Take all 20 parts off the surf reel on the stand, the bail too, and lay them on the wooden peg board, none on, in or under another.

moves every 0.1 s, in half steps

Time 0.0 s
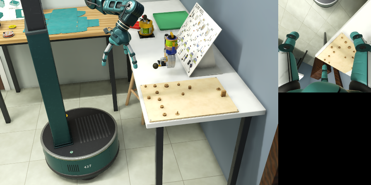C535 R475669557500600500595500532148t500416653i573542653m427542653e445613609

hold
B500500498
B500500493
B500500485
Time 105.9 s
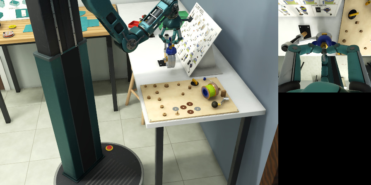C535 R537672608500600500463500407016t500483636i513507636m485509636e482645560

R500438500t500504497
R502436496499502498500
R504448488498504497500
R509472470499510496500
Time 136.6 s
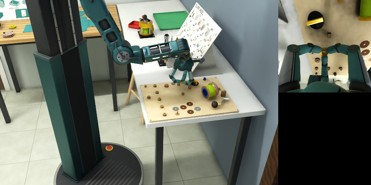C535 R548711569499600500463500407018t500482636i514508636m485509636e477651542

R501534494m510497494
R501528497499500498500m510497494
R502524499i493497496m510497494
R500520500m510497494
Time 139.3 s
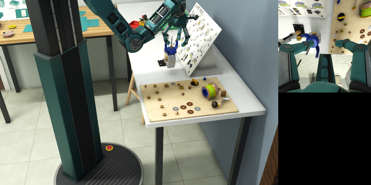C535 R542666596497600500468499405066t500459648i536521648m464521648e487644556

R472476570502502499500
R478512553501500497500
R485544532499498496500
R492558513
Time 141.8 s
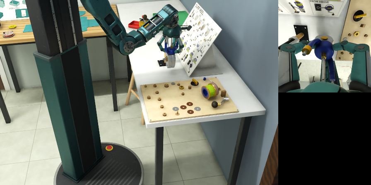C535 R537685608500600500468500405050t500466644i528516638m471517639e478647557

hold
Rt500512495m515491493
Ri487492494
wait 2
R500488500
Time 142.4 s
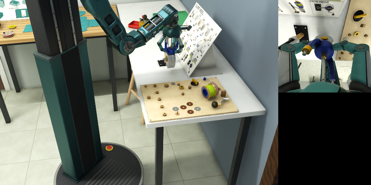C535 R537685608500600500468500405049t500466644i528516638m471516639e478647557

R500476500
R500462500t500513494i487492495m514491493
R500452500
R500440500
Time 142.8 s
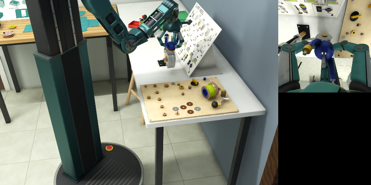C535 R537676608500600500468500405049t500466644i528516639m471516639e480646558

R500432500
R500426500
R499426498
R498438489499504498500t500514493i488492494m514491494
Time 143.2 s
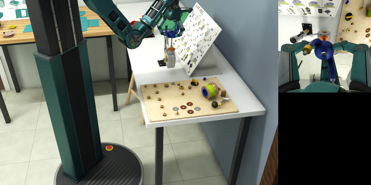C535 R537660608501600500468500405049t500466644i528516639m471516639e486643562

R497458478501508497500
R497494456502512496500
R495528436502516499500
R494554424501520502500
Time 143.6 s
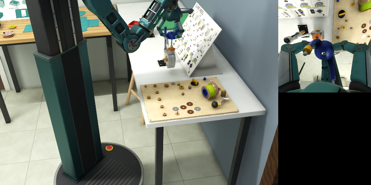C535 R536661598502600501458502409049t500466643i528516639m471517639e484645558

R494566424501522502500
R494574427499524503500
R493578432499524503500i488492495m513491494
R493576440499522503500
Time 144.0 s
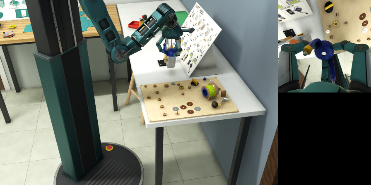C535 R534677582500600502443502418049t500466643i528516639m471517639e472652547

R492572442499520503500
R493568447498520501500i488492495m513491494
R493566451497518499500m513491494
R492562457499516498500i488492495m513491494
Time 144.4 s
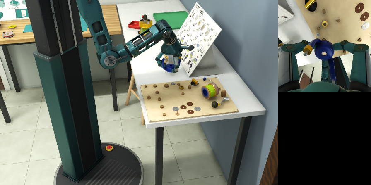C535 R533692571500600501432500427049t500466643i528516639m471517639e462655541

R493558461499516498500i488492495m513491494
R495554467499514498500i488492495m513491494
R497552471499512498500i488492495m513491495
R498548475498510501500i488492495m513491495
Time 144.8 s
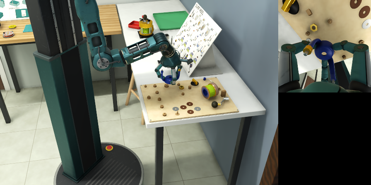C535 R532704564500600500425500434049t500466643i528516639m471517639e455656538

R497544481498510501500i488492495m513491494
R498540487i488492495m513491494
R499536491499504498500i488492495m513491494
R499530496i488493495m513491494
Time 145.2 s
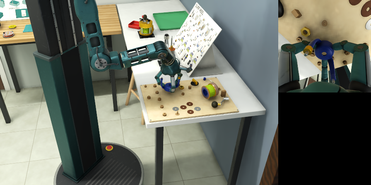C535 R532713561500600500422500438049t500466643i528516639m471517640e453656538

R499526498m513491494
R500520500m513491494
R500514500m513491494
Rm513491494
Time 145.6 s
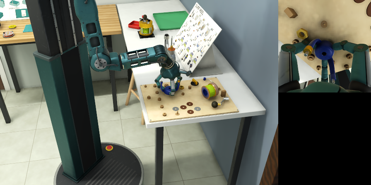C535 R532716561500600499422500438049t500466643i528516639m471517640e453656538

R500502500m513491495
Ri489493496m513491495
Ri489493496m513491495
Rt500512494i491494497m510493496
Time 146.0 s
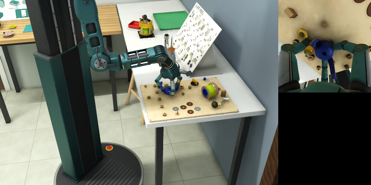C535 R532717561500600500422500438049t500466643i528516640m471517640e453656538

R500500500t500504499i497498499m504497499
R500498500t500499501i500500501m500500501
Ri501500502m499501502
R500496500t500499503i501501503m499501503
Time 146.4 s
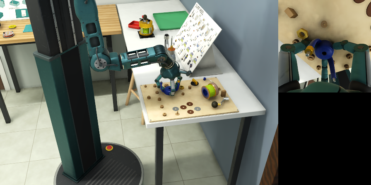C535 R532716561500600500422500438053t500464644i529517642m470518642e453656538

R500488500t500498504i502501504m498501504
R500476500t500499503i502501504m498501504
R500462500t500498502m499501502
R500450500t500498500i502501501m499501501
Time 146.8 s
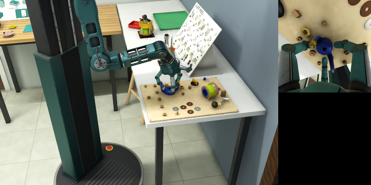C535 R532711561500600500422500438058t500463648i532518646m467519646e453656538

R500438500t500498499
R501428502t500499498i502501500
R503416512500494500500
R507410529502486499500m499501500
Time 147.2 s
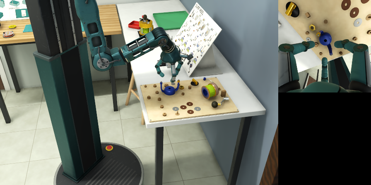C535 R532693563501600500424501435061t500461646i533519646m467519646e455656538

R515416555503478498500
R524426578503472498500
R527434590502470496500
R524442592502470496500
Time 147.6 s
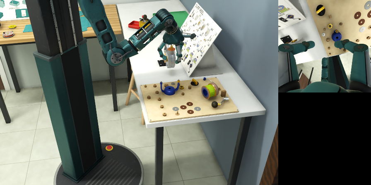C535 R537678580504600502439504421061t500461646i534519646m466520646e468653544

R520450590502472496500
R514454585502474499500
R505462582500474500500
R498472579498474501500
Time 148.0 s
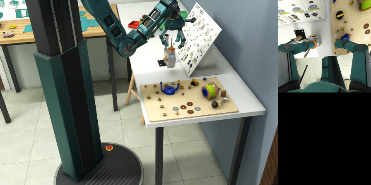C535 R539669598504600503456504410061t500461646i534519646m466520646e479648553

R491486572498472504500
R486502558495474506500
R489526534496482505500
R493544512499490503500
